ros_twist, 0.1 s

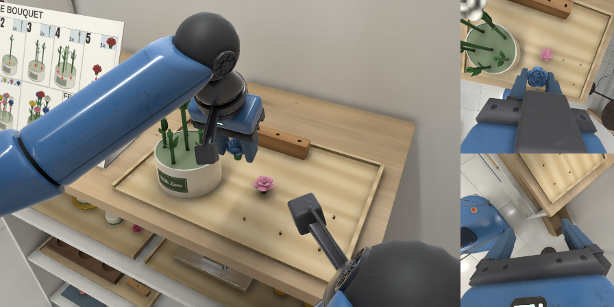R 332 -196 985, 44 19 -88, 84 -42 34, 94. L 520 34 992, 39 4 -92, 11 -99 0, 39. Base. Camera 90 -211 1375, 67 40 -62, 51 -86 -1

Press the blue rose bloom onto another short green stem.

right_twist: {linear: {x: 0.000, y: 0.000, z: 0.000}, angular: {x: 0.00, y: 0.00, z: 0.00}}
right_gripper: {position: 0.094}
left_twist: {linear: {x: 0.028, y: 0.123, z: 0.068}, angular: {x: 0.02, y: 0.00, z: 0.72}}
left_gripper: {position: 0.001}
cmd_vel: {linear: {x: 0.000, y: 0.000}, angular: {z: 0.00}}
